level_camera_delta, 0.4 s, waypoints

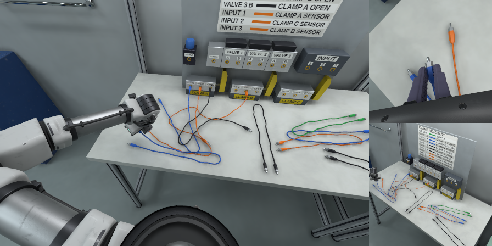R -194 534 447, -36 87 34, 69 0 73, 12. Base. Head -4 48. Camera 605, 0 74 67, 100 0 0

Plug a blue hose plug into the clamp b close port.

R537478492501564500488
